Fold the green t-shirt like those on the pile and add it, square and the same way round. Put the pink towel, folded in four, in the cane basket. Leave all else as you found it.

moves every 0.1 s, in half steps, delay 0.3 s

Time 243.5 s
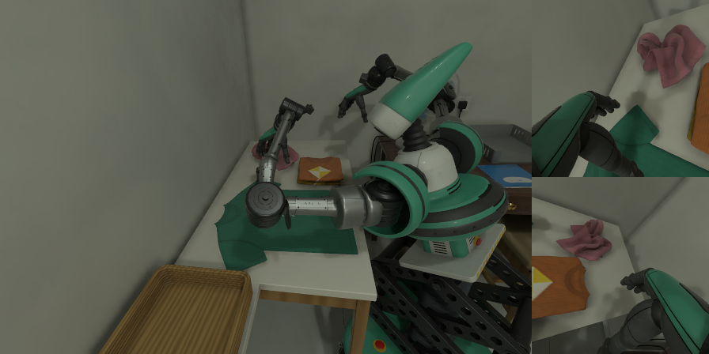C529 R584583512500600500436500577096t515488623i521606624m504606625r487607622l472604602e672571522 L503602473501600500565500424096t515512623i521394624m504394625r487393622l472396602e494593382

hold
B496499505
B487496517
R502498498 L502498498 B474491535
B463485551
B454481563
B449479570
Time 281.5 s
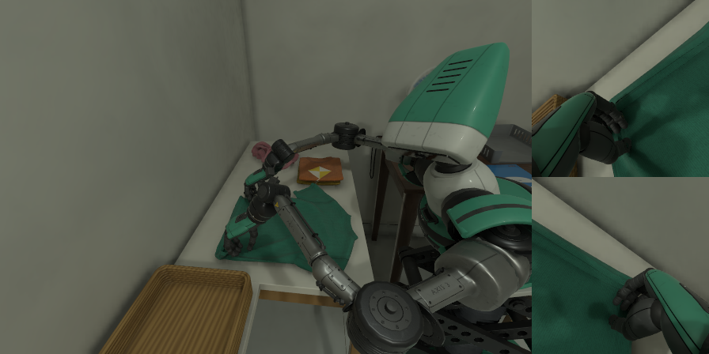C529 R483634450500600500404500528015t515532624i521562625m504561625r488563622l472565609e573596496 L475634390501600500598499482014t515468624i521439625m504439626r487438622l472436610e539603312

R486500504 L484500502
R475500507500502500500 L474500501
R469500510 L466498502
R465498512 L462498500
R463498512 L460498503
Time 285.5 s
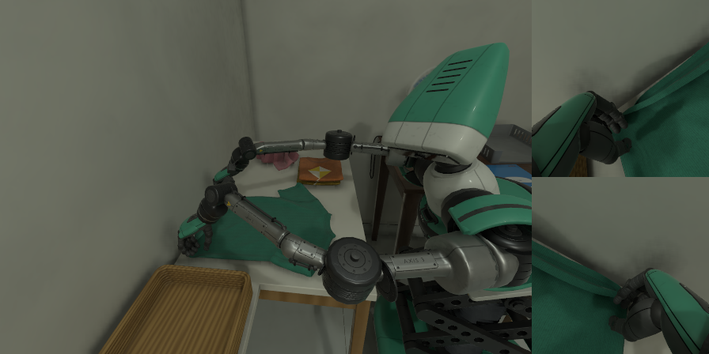C529 R455632459500600500405500531020t515530625i521565626m504565626r488564622l472566609e560595471 L443631391500600500598500482014t515468624i521439625m504439626r487438622l472436610e533599335

R566474476500494500500t500497500i500502500m500502500r500502500l500502500 L516488530500508500500
R583474466500492500500t500495500i500505500m500505500r500505500l500505500 L521488538500510500500e499490512
R594476461500490500500t500498500i500502500m500501500r500502500l500502500 L521488540500510500500e500488514
R600478456500488498500t500495500i500505500m500505500r500505500l500506500 L519490542500510500500
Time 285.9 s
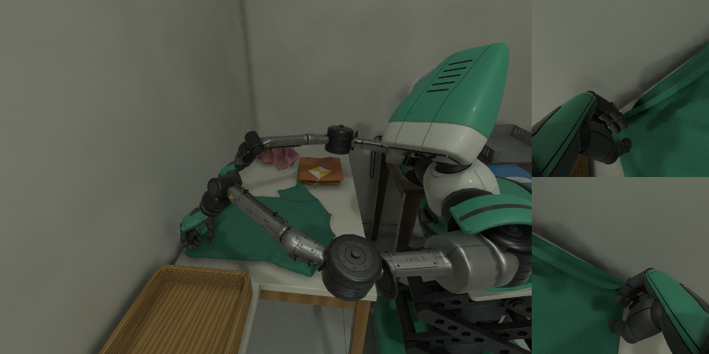C529 R462626456500600500404500530025t515527625i521567625m504567625r488567622l472569609e563593479 L445628394500600500598500480014t515468624i521439625m504439626r487438622l472436610e533598335

R602482456500488498500t500498500i500502500m500501500r500502500l500502500 L517494544500510500500
R595486455500490498500t500495500i500505500m500505500r500505500l500505500 L515496545500510500500
R589492453500490498500t500498500i500501500m500501500r500502500l500501500 L513496543500510500500
R585498450500490498500t500495500i500504500m500505500r500504500l500504500 L511498539500510500500
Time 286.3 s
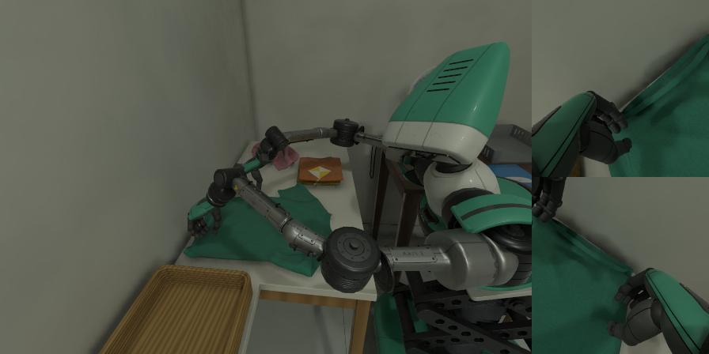C529 R481622448499600500403499523034t515523625i521571625m504571625r488572622l472574609e571592492 L449626403500600500596500473014t515468624i521439625m504439626r487438622l472436610e533596338

R582506444500490498500t500498500i500501500m500502500r500501499l500501500 L509504539500510502500
R581512438500490498500t501496500i500505500m500504500r500504499l500504500 L509508541500510502500
R581518434500488498500t501498500i500502500m500501500r500502500l500502500 L507512541500510500500
R577522435500490498500t500496500i500504500m500503500r500504500l501504500 L509512539500510500500
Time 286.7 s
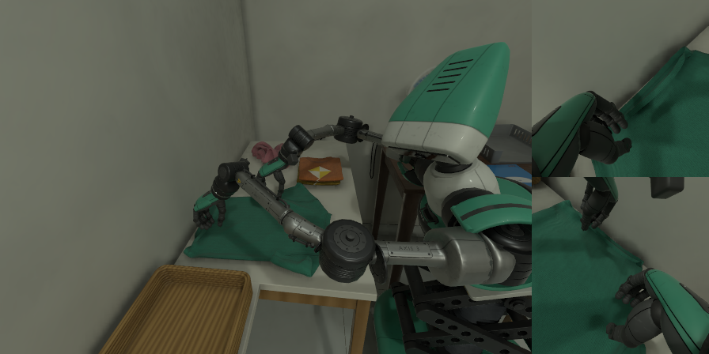C529 R498621439499600500401499517041t514519624i521575625m504575625r488576622l472577609e576591499 L452626411501600500594499467014t515468624i521439625m504439626r487438622l472436610e533596344

R571526437498490498500t500498500i500501500r500502500l501502500 L508514535500508500500
R558528445500490498500t500497500i500503500m500503500r500502500l500503500 L505514530500506500500
R545526454500492498500 L505516524500506500500
R529526468500492498500r500501500l500501500 L504516514
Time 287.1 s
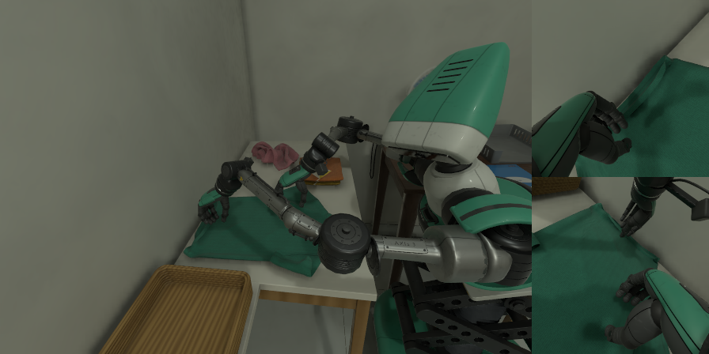C529 R514625426499600500400499510048t515515625i521578625m504578625r488579622l472581609e577592500 L453628420500600500592500460014t515468624i521439625m504439626r487438622l472436610e533597350

R518526482 L503514508
R509524489500494500500 L500512504
R505520493 L500510504
R504516496500496500500 L498510500
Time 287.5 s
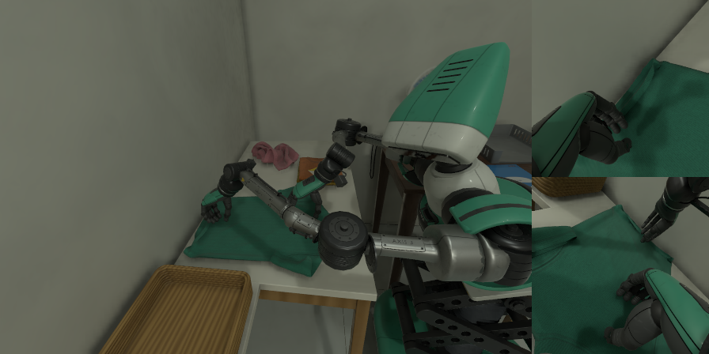C529 R522631418500600500400500504052t515513624i521580625m504580625r488580622l472583609e575593498 L454632424500600499590500457014t515468624i521439625m504439626r487438622l472436610e534598353

R502512498 L500506500
L500504500
hold
hold
